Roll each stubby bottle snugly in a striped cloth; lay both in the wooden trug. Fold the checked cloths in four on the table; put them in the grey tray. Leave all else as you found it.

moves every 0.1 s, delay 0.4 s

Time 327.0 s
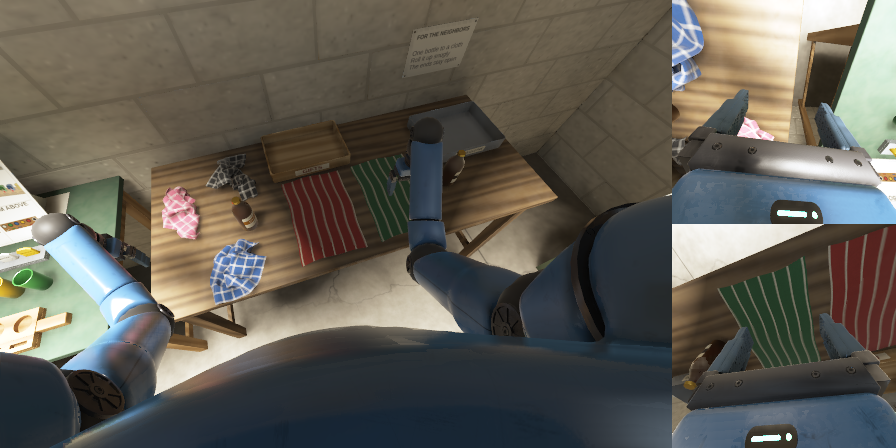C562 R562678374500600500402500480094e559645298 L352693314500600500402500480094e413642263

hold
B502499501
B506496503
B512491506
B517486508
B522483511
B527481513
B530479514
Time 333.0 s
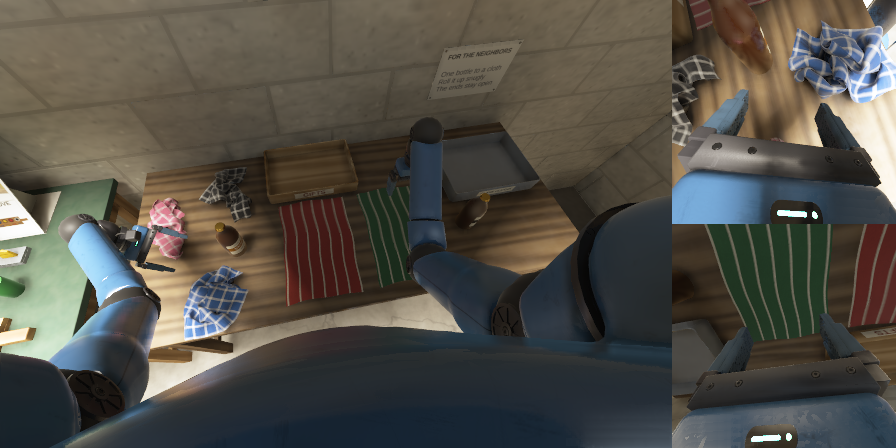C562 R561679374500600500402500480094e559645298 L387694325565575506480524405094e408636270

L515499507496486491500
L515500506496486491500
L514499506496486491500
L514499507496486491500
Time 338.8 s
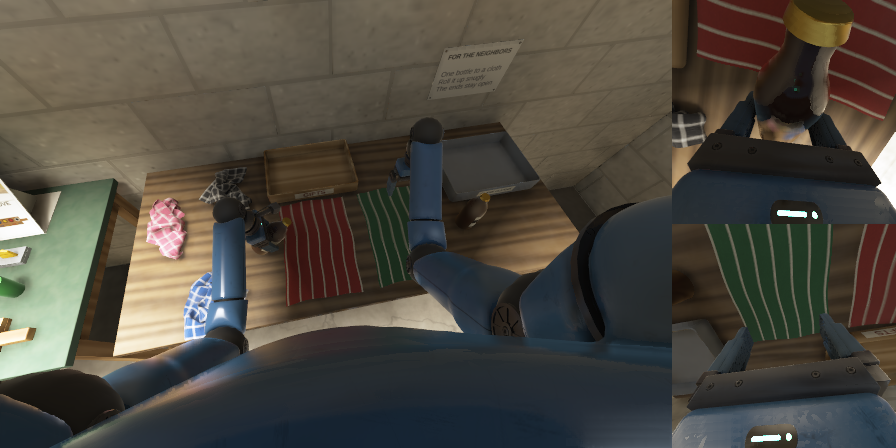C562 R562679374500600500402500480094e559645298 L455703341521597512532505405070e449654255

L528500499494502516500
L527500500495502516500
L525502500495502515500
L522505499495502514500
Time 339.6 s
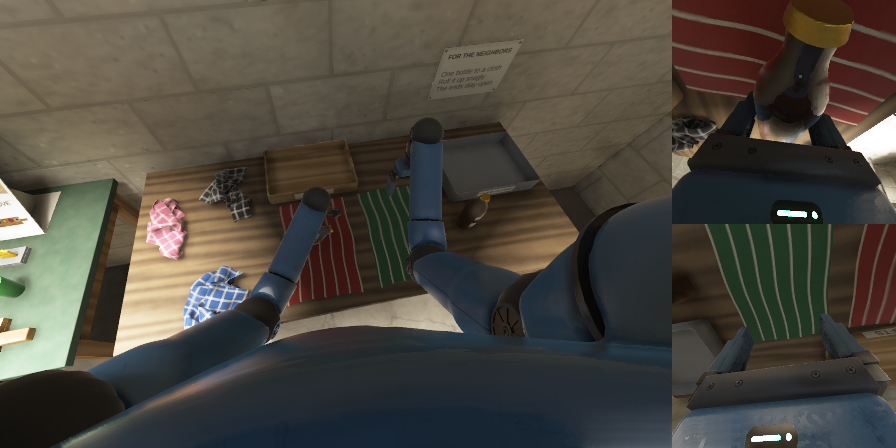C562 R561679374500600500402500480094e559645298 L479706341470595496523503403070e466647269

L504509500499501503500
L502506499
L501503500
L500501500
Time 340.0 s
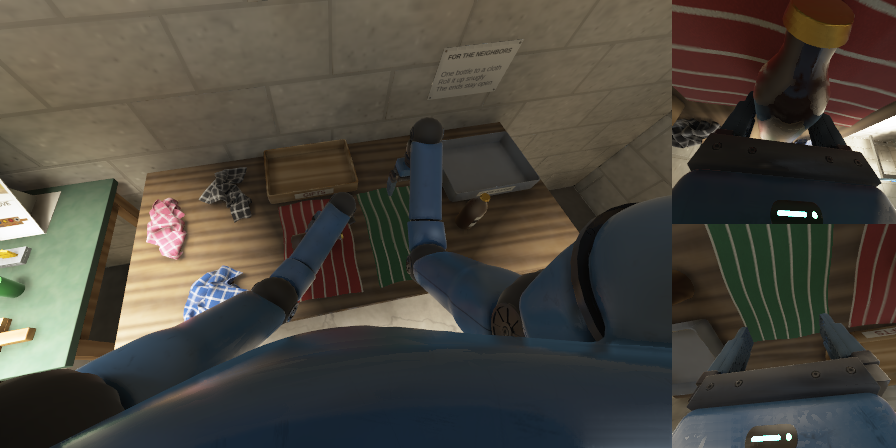C562 R561679374500600500402500480094e559645298 L485712341454588491520500402070e475641277

L500499500
hold
L500499500500500501500
hold
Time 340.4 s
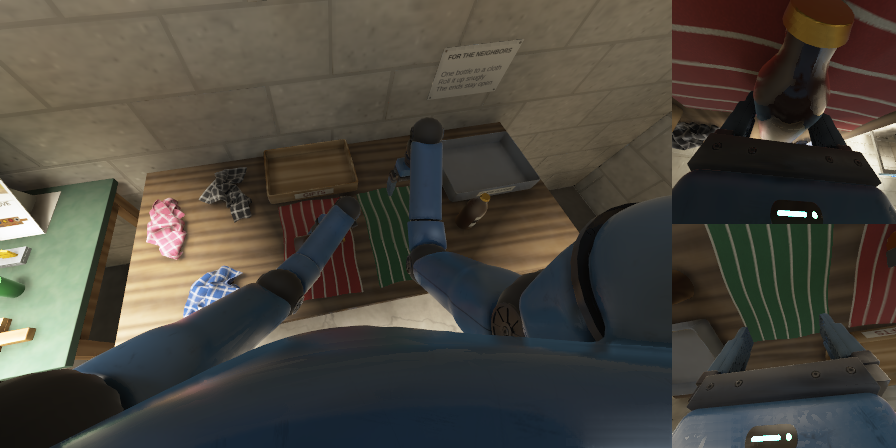C562 R561679374500600500402500480094e559645298 L486715341452587490519500402070e478638280

L501498500
hold
hold
L500498499500500500508
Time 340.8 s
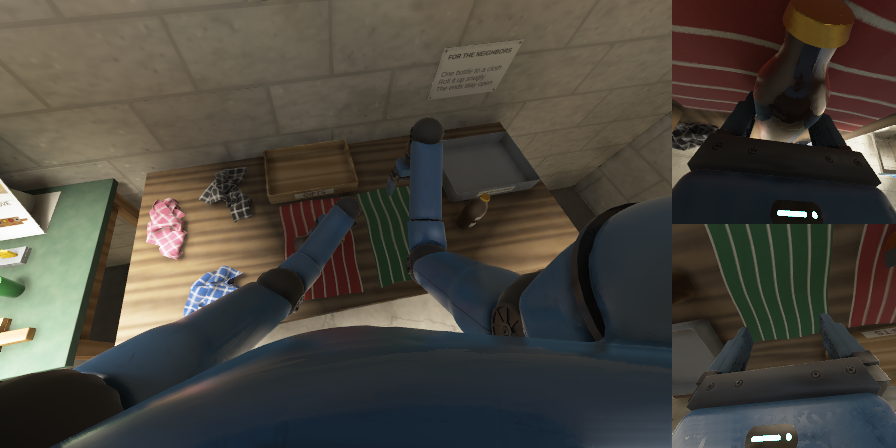C562 R561679374500600500402500480094e559645298 L485716341451587490519500402070e478638281

hold
L500500500500500500510
hold
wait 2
L500500499500500500507
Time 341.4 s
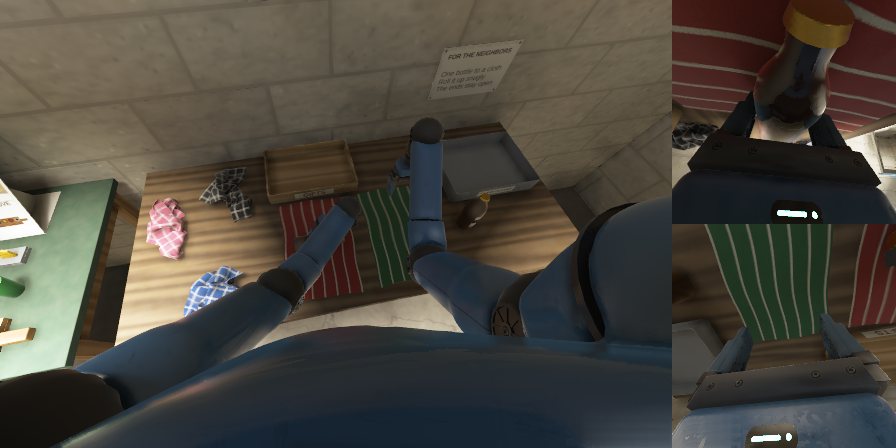C562 R561679374500600500402500480094e559645298 L486716341451587490519500402072e478638281

hold
L500500499500500500508
hold
hold
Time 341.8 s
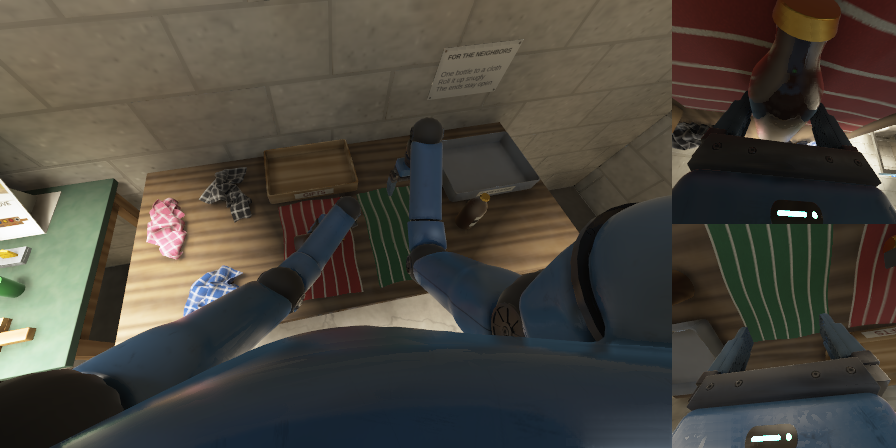C562 R561679374500600500402500480094e559645298 L486716341451587490519500402085e478638281

hold
R500501498500498500500 L501497500
R499502495500495500495 L502493501500500499500
R498504490500492500500 L504488501501500497500
R497506486500488500490 L506483500501500497500
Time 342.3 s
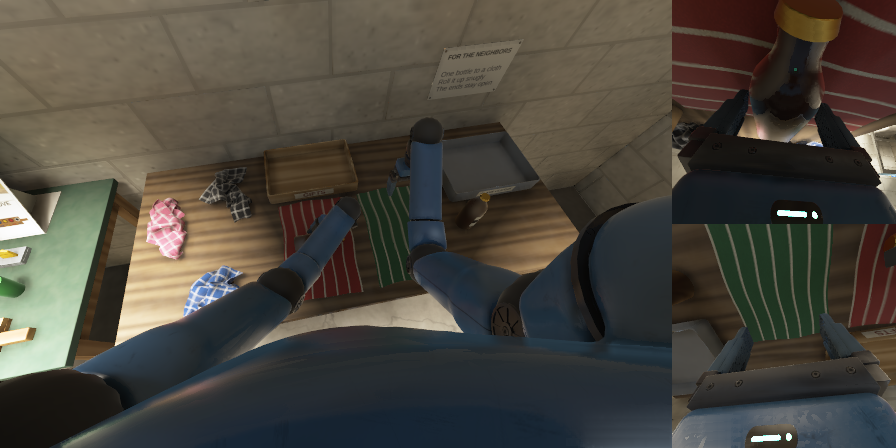C562 R561679374500600500402500480094e559645298 L486716341451587490519500402094e478638281

R497509483500485500500 L507479500501500496500
R497510481500483500485 L508477501501500495500
R495510480500483500500 L505479498500500495500
R493510479500483500495 L502483494501500494496
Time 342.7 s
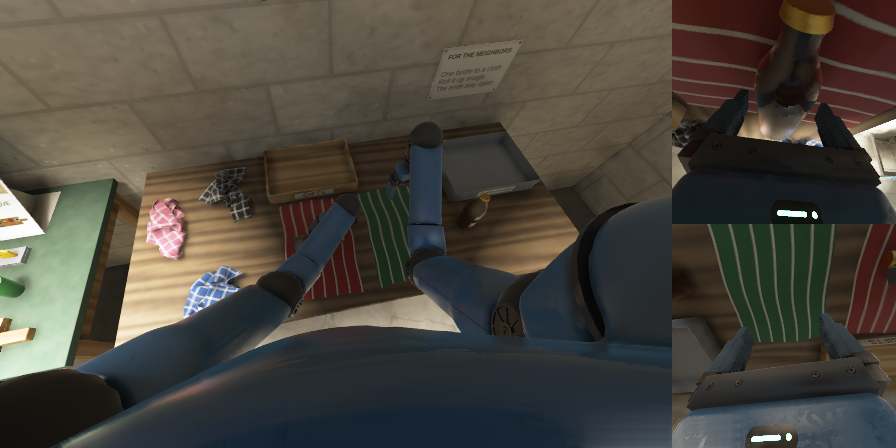C562 R561680371500600500404500471094e558646295 L487712341453588491519500402094e477639279

R491511478500482500500 L497487490501499493500
R489510477500482500494 L492491485501499492492
R487510477500483500500 L490494482502500491500
R486510477500483500495 L488495480502500491494
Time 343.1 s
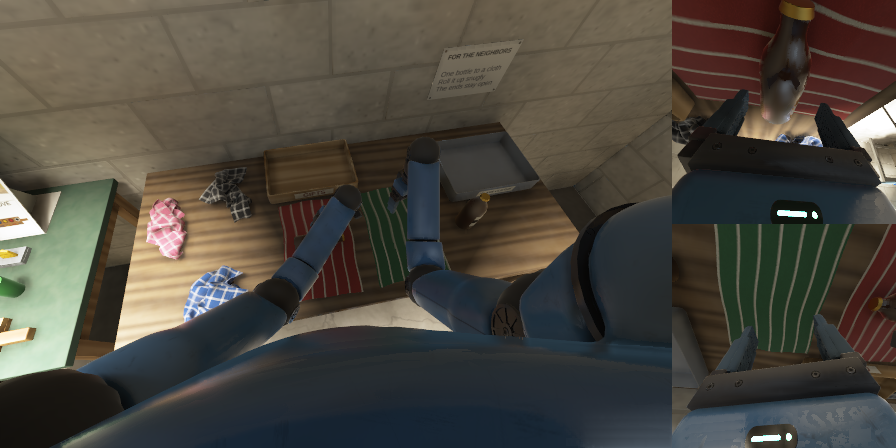C562 R559685362500600500415500447074e558650287 L490702341460591492519500402094e475642276

R487509476500483500500 L488495480501500492500
R486510475499482500495 L489496480501500492494
R484511475499482500500 L489499480501500492500
R481512474500483500494 L490502478501500493490
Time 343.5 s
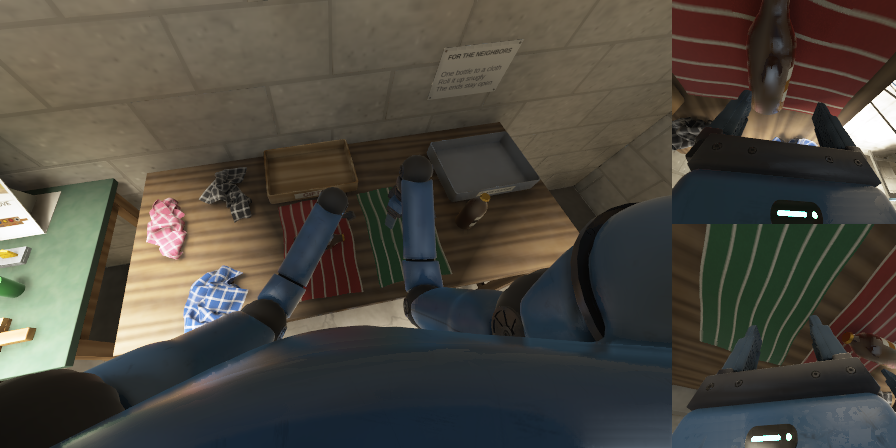C562 R554690352500600500433500426063e557654277 L487699334473596495520500402082e469648267

R478513472500483500500 L491506477501500494500
R476514470500483500494 L492510477501500495489
R474514469500483501500 L492512476501500496500
R473514468500483501494 L492512476501500496490
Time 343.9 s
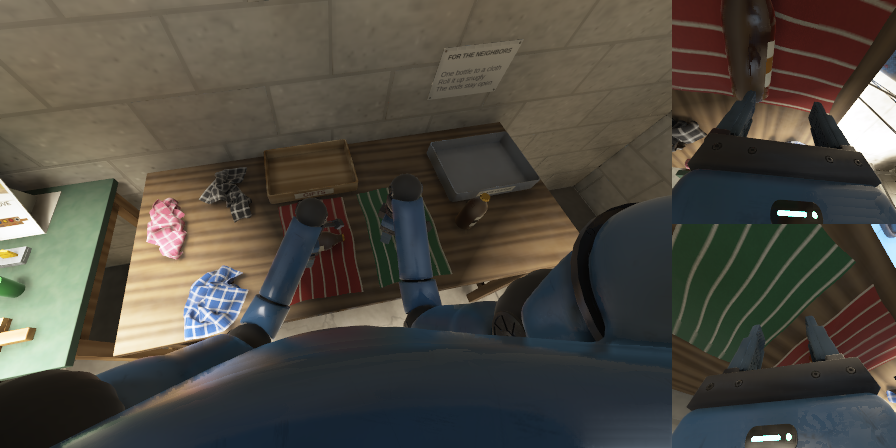C562 R547694341500600500455500411053e556656266 L481698325485599497520500402069e461653255

R474514469500483500500 L492512476501500496500
R474515470500483500497 L493512476500500496493
R477516473500485501500 L494513479500500496500
R480517477499487501500 L496515482501500497500
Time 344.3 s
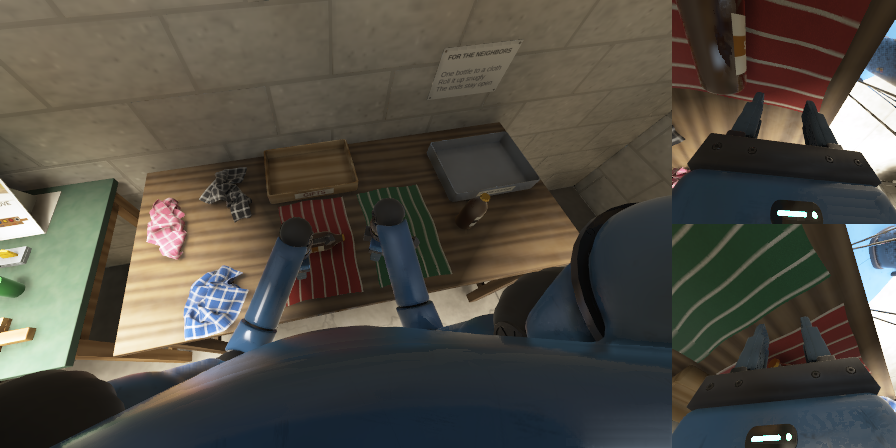C562 R536701328500600500481500402041e557657253 L478702315493600499520500402048e455656243

R484518482499490500500 L498518486
R488519486500492500500 L499519490500500499500
R492519490500494501500 L500519492
R494518493500495501500 L501517494
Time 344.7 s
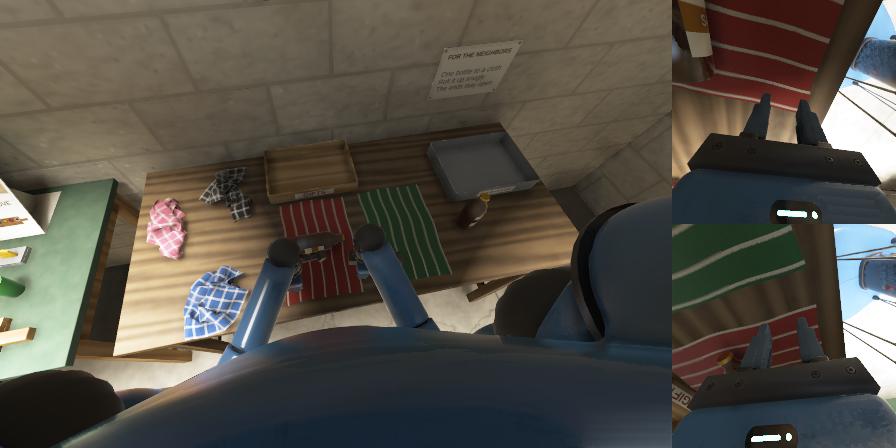C562 R526708315500600500505500400037e562656245 L475708305499600500520500402037e451657231

R495515495500496500500 L501515496
R497512497 L501512498
R498508499 L500508499
R500505499 L500505500
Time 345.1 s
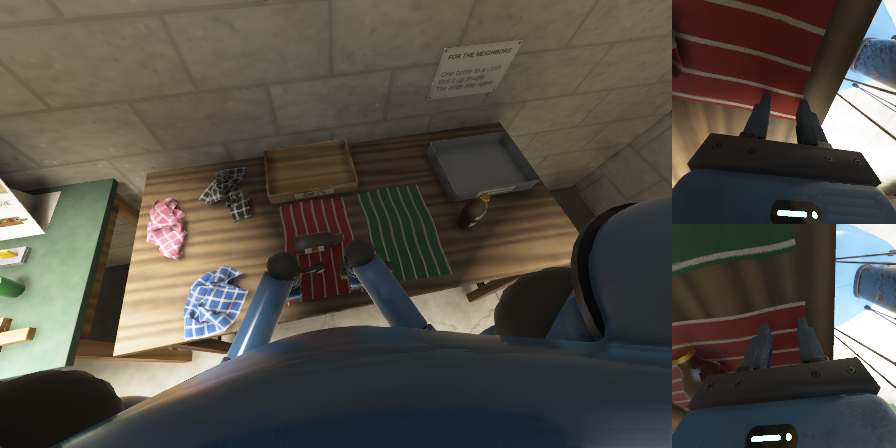C562 R521716309500600500517500401037e564656242 L475716300500600500520500402037e449656225

R500504500500500500497 L500505500500500500497
R500505500 L500505500500500500496
L500505500500500500508
R500505500500500501496
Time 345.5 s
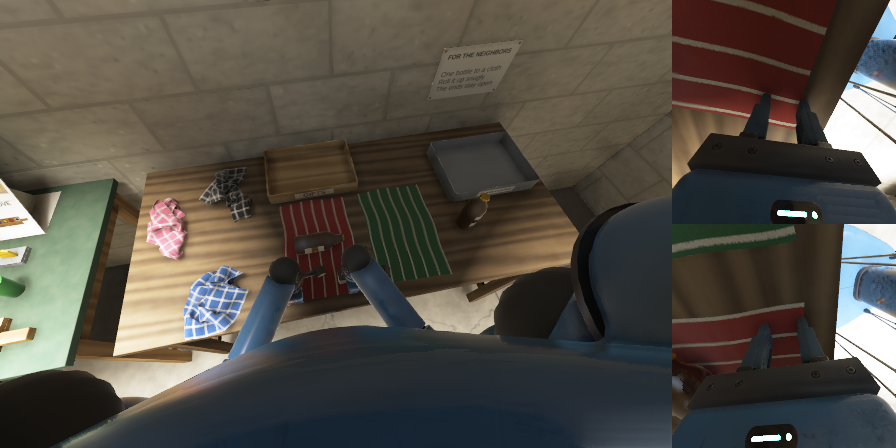C562 R519721308500600500520500402037e565656243 L475720300500600500520500402037e448656224

hold
R501505500500500500503
hold
hold
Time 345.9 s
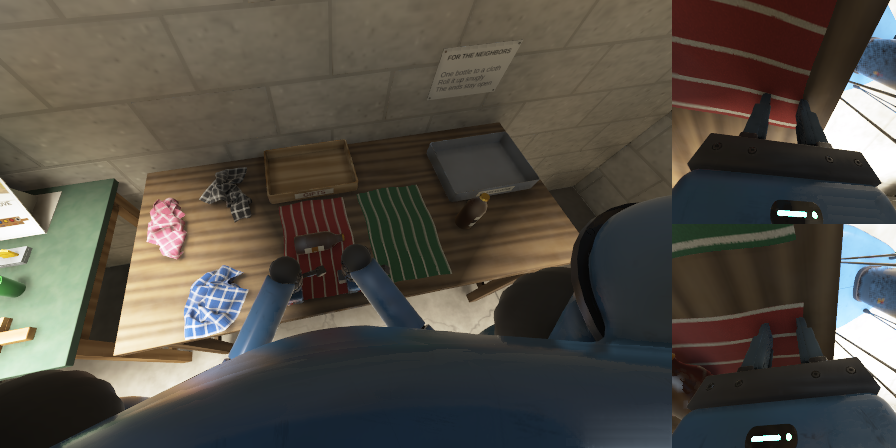C562 R519721308500600500520500402034e564656244 L475721300500600500519500402034e448656225

hold
hold
hold
R501503500500500500493 L500504500500500500494
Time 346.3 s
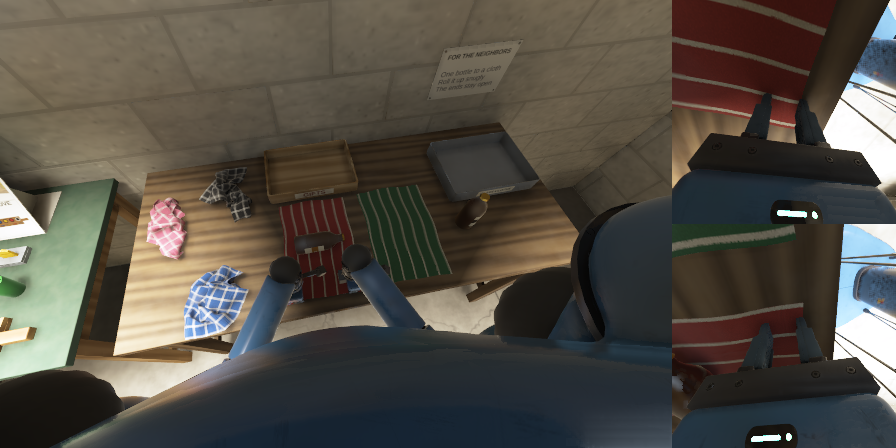C562 R519721308500600500520500402036e565656243 L475720300500600500519500402035e449656225

R501502500500500500490 L500502500500500500490
R500502501 L499502501
R500502502500500500490 L499502502500500500490
R500502503 L499502503
R500502503500500500493 L499502503
R500502504 L499502503500499500490
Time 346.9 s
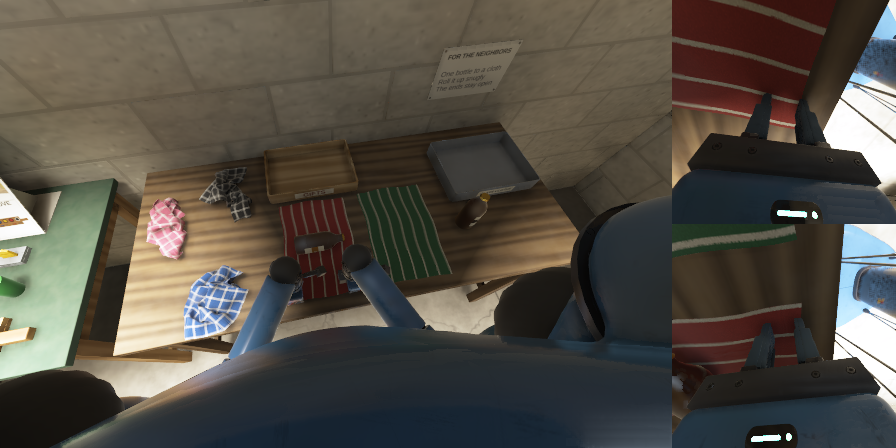C562 R519720308500600500520500402026e565656243 L475720300500600500519500402035e449656225

R500502504500501500496 L499502503500499500490
R500502504 L499502503500500500490
R500502503500500500497 L499502503500500500490
R499502503 L499502504500500500490
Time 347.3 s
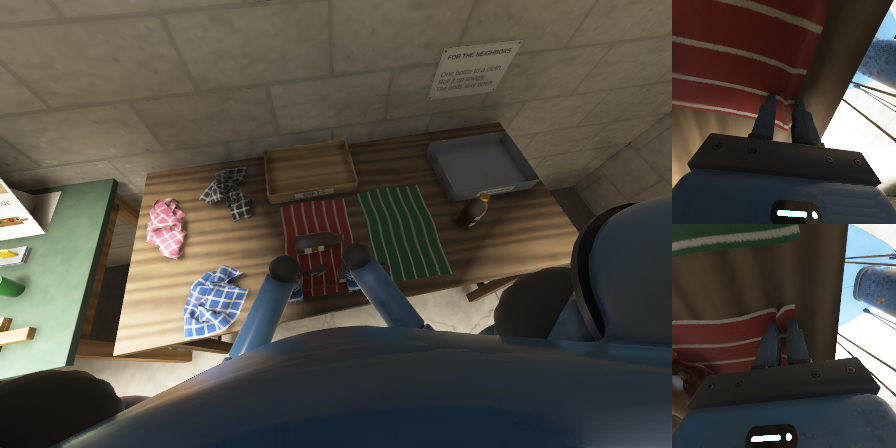C562 R519721309500600500520500402014e564656244 L475720301500600500519500402025e449656225

R499502504 L499502503500500501492
R500502504 L499502503500500501493
R500502504 L499502504
R500502504 L499502504
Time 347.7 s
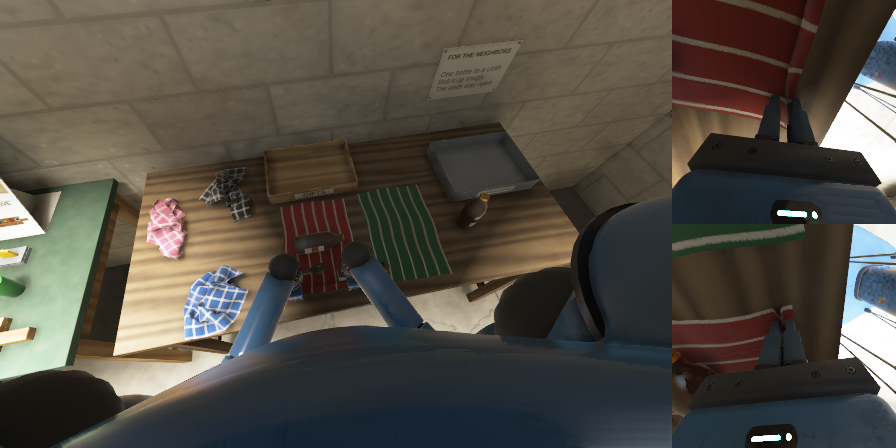C562 R519721310500600500520500402008e563656244 L475720302500600500520500402014e449656226

R500502503 L499502503500500500495
R500502502 L499502502
hold
hold
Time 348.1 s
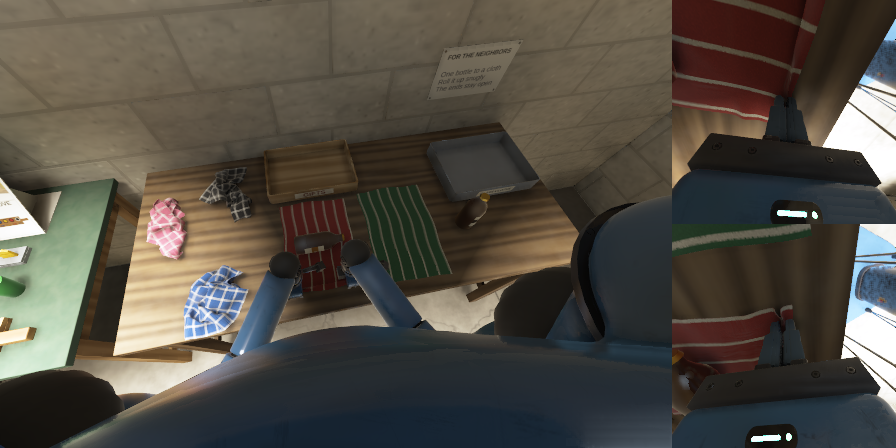C562 R518721312500600500520500402008e563656246 L474720303500600500520500402005e450656228

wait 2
R500499502 L499500501
R500496503 L499496502
R500491503 L499491503
R500485504 L499485504
R499480506501500500500 L499480506501500500500
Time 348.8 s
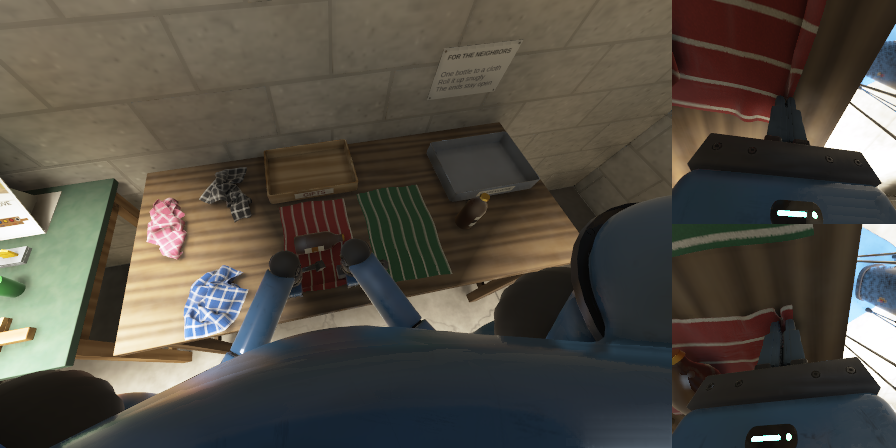C562 R518720312500600500520500402008e562656246 L474720304500600500520500402002e450656228

R498477509502500500500 L499478508502500500500
R497475513503500500500 L498476512502500501500
R497475516503500500500 L497475516503500501500
R497476518503500501500 L496476519
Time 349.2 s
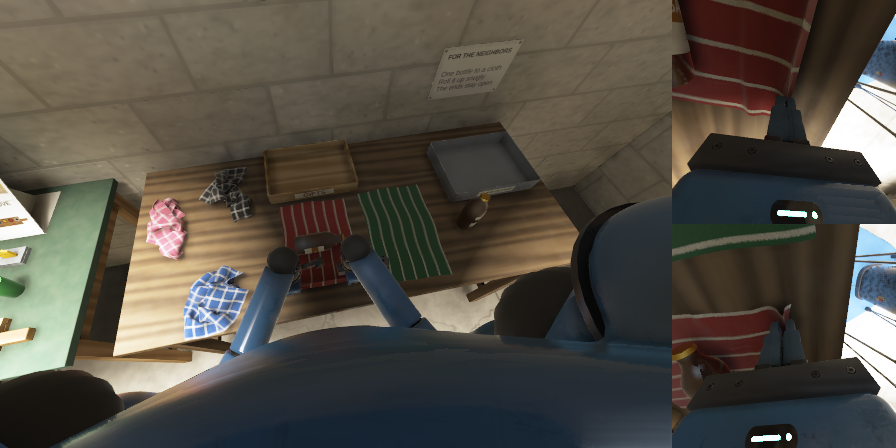C562 R518715313500600500520500402008e562656246 L474715305500600500520500402002e450656228

R496478520 L496479520502500500500
R496482523 L496482522
R495485525 L495485524
R495487526499500499500 L495487525499500500500
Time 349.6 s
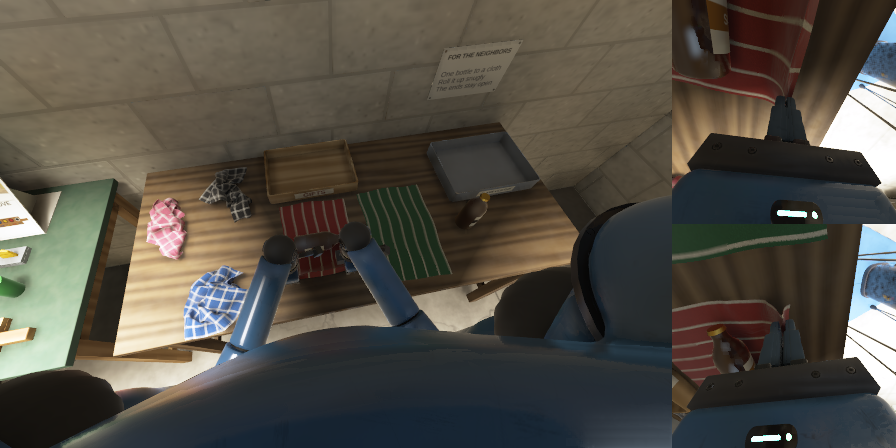C562 R517704320499600504520504402008e560656249 L473705311499600504520504402002e451657231

R495489526498500499500 L495489526498500500500
R495492526497500499500 L495493526496500500500
R495496525495500499500 L495497524495500499500
R495500523494501499500 L496500522494500499500
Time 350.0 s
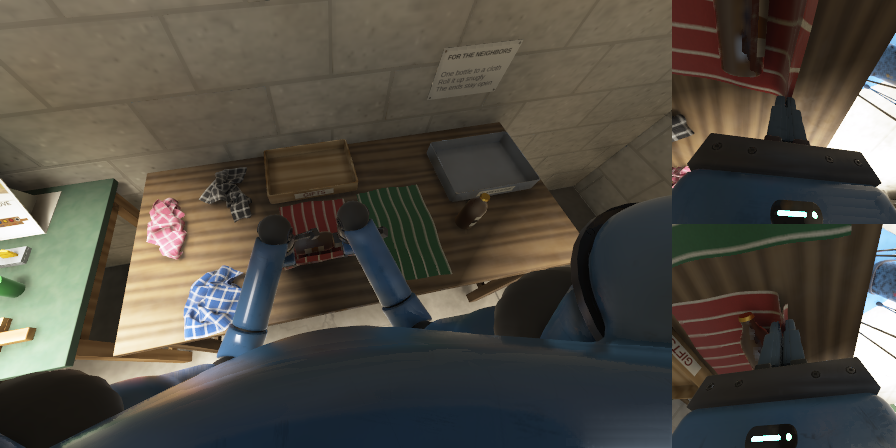C562 R515697330499600505520505402008e555656258 L471697321499600505520505402002e453656240

R496503521493500499500 L496503521493500499500
R496505520492500498500 L496504519492500499500
R496505519492500498500 L496504518492500498500
R497505516493500499500 L497505516493500498500
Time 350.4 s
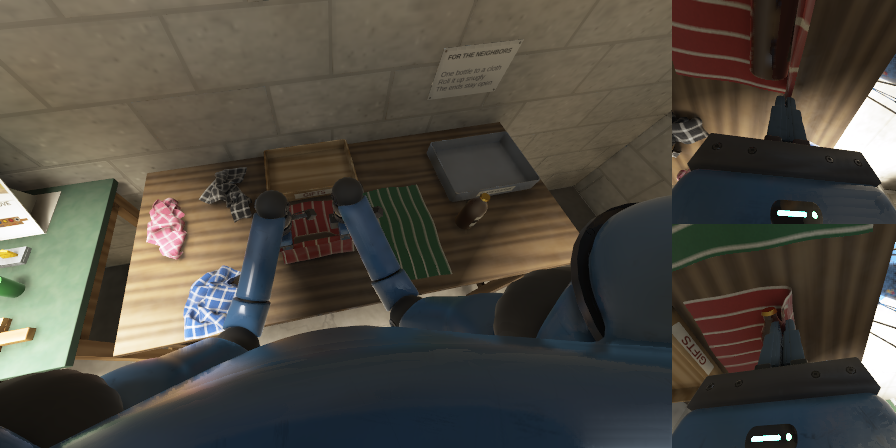C562 R513694341500600499520499402008e548654271 L468694332500600499520499402002e455654254

R497506514493500499500 L497506514493500499500
R498506513493500499500 L498506513494500499500
R498506512494500499500 L498505512494500498500
R498507510495500498500 L498506510494500499500
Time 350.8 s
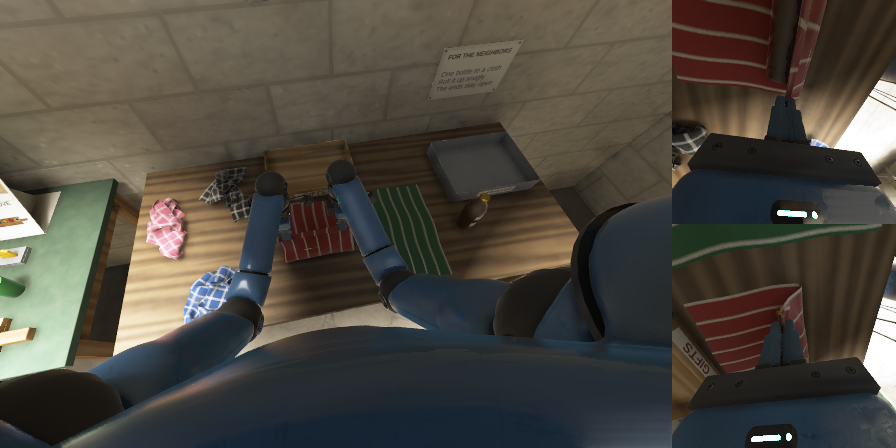C562 R511696350503599486520486403007e543650284 L467696340503599486520486403002e456649268

R498507510495500499500 L498506509495500499500
R498506509495500499500 L498506509496500499500
R498505507496500499500 L499505508496500499500
R499505506497500499500 L499504506496500499500
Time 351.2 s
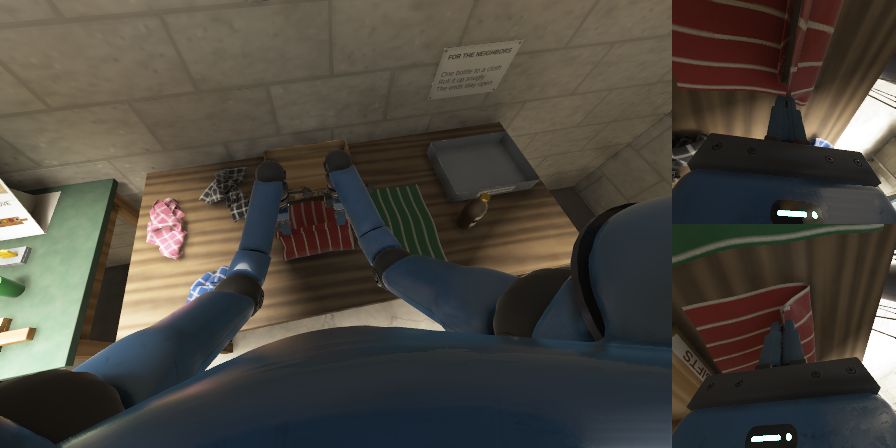C562 R510699356505597476519475405007e539645295 L466699346505597476519476405002e456643279

R499504505498500500500 L499504505497500500500
R499502503498500500500 L499503503498500500500
R500501502
L500500500
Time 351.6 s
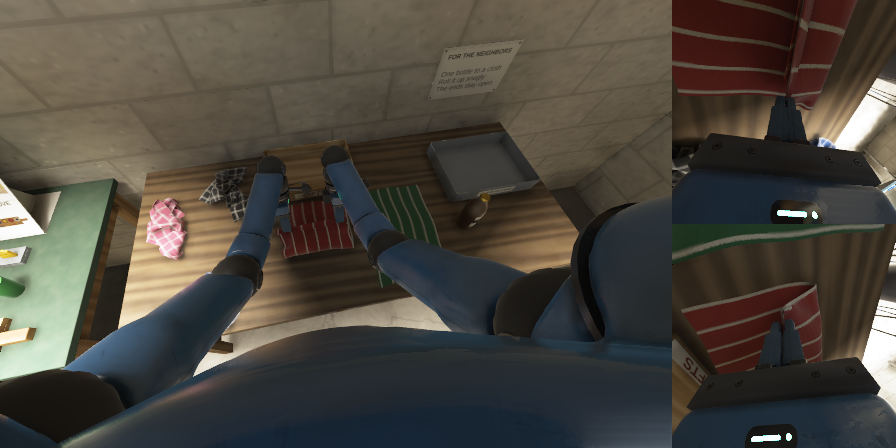C562 R509702359507595469519468407007e536639303 L465702350506595469519468407002e456638288

hold
hold
hold
hold
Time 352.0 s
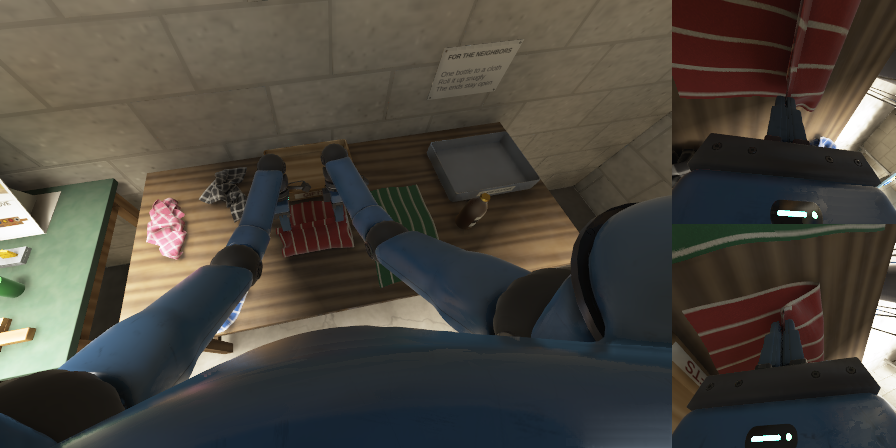C562 R509703361507594466519466408007e535636307 L465703351506594467519466408002e455634292

hold
R500500499
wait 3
R499499500500500500497 L500500501500500500510
R499500501500500500503 L500500502500500500507
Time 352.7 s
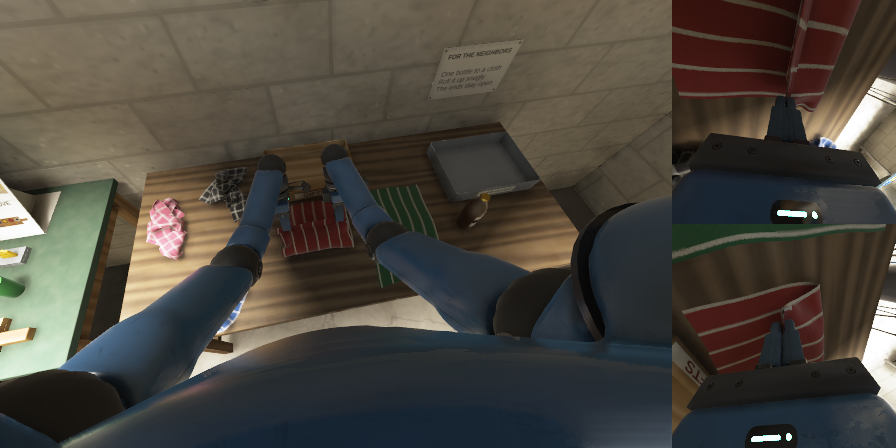C562 R509703361507594467519466408007e535636307 L465703351506594467519466408002e455634292

R500500503 L499500502
R500500504500500500511 L499500503500500500516
R499500504 L499500504
R499500505500500500519 L499500505500500500521
R499499506 L499498506
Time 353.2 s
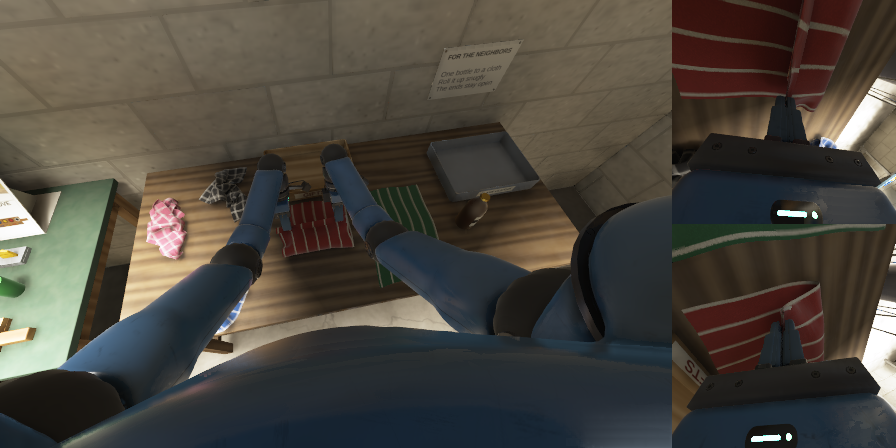C562 R508703361507594467519466408007e535636307 L465703352506594467519466408002e455634293

R499497506500500500513 L499497507500500500534
R500495506501501500500 L499496506501500500500
R502493507503502500512 L500493506502500500540
R507492504505504500500 L503492503505500501529
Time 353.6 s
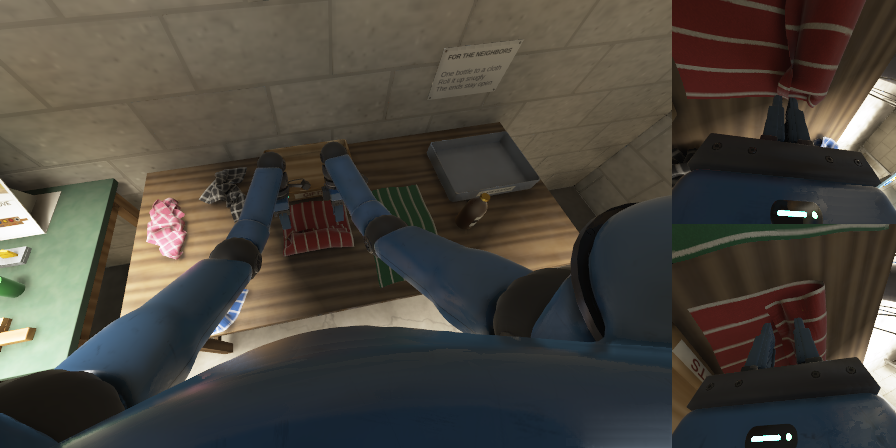C562 R508703363507594466519466408029e534633310 L464703354507594467519466408008e455632295

R512491501508506501511 L505490501508500502526
R517490498511508501500 L508489496511500502500
R521488496513510501510 L510488494513500502510
R523488495514511501500 L510489493513500503500
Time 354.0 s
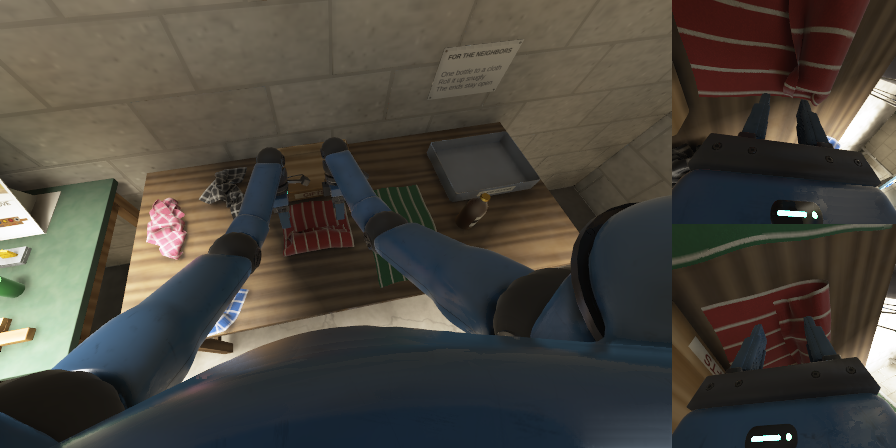C562 R509701366506595469517469407054e534632311 L464701357506595469519468407046e455630297

R525489495513511500506 L510490493513500503507
R528491495510512500500 L510492492513500503500
R531493495508514501504 L510495490512500502503
R536495493506515501500 L511497488511500502500
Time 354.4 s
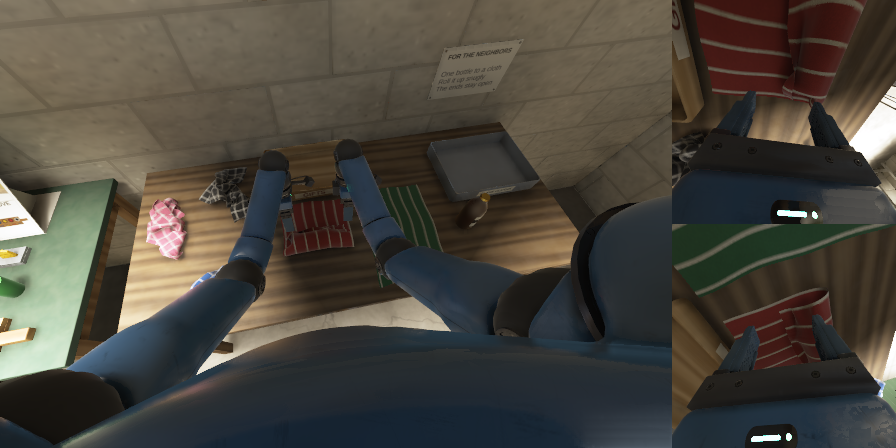C562 R516696365501599486504486401075e541642300 L467696355503599486520486403075e457639286

R539496492505516501503 L512498486511500502503
R541496491504517502500 L512499485511500502500
R541496491503517502503 L511500485510500502503
R541496492503517501500 L511500485510500502500
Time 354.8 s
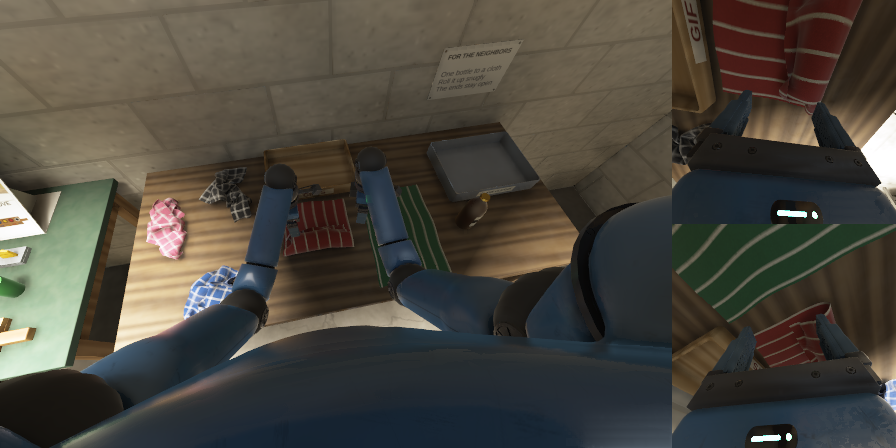C562 R530692363499600501484501401085e548650288 L472693351499600506520506402085e458647272

R540496492503517501500 L511500486510500502500
R536497493503515502500 L510499487509500502500
R531497494503512501503 L509499489508500502503
R522498495502509500500 L506499492506500501500
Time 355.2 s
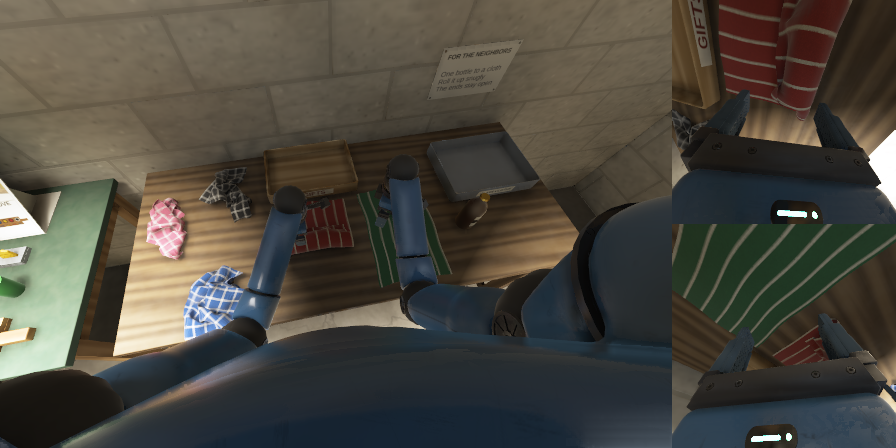C562 R548691360497600508459506409091e554653279 L477693345496597522520523405091e458652259

R513499497501506500500 L504500495503500500500
R506499500
hold
hold
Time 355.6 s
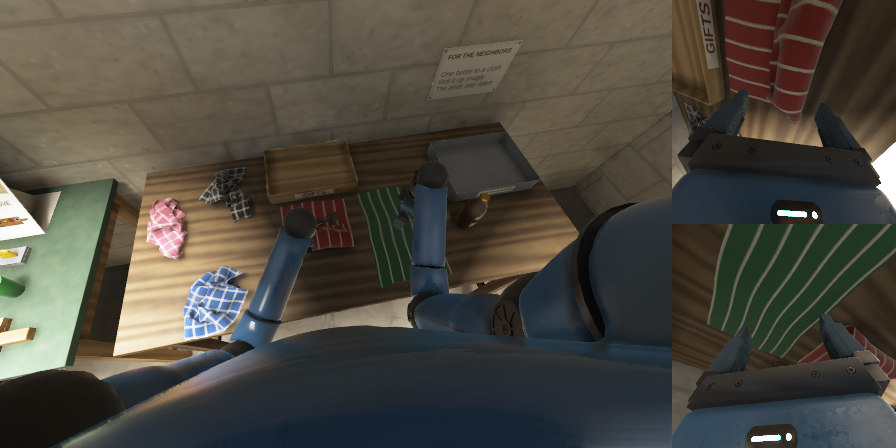C562 R563689357497599513440509420094e558654273 L482692339493593535519536408094e457655247

R500500500
hold
L501502500501500500500
L503505500502500501500
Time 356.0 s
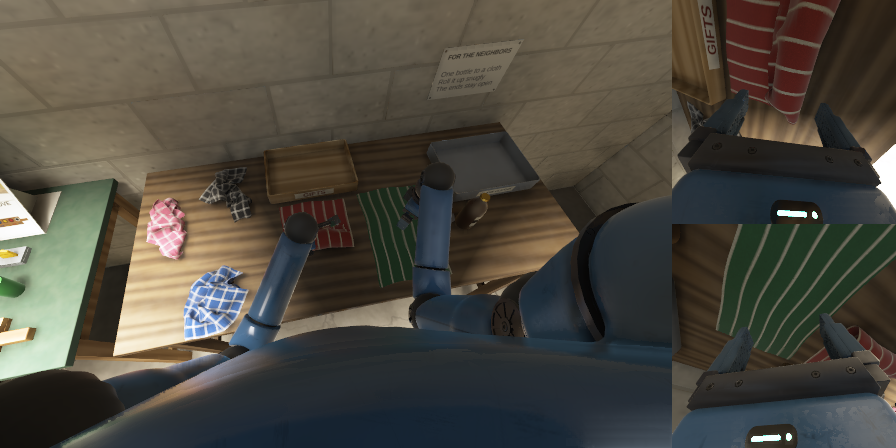C562 R566689356497599514437509422094e559655272 L482692339493593536519537409094e457656245

L506511500503500501500
L508515502504501501500
L509518503505501501500
L509521503505500501497
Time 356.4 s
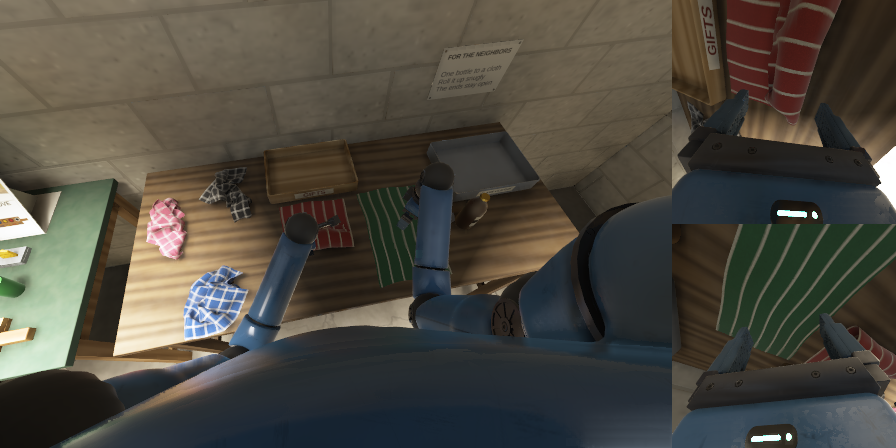C562 R566689356497599514438509422094e559655272 L483693339492592537519538409094e457656245

L507520504504500500500
L504518506503500500495
L500518507
L499517508
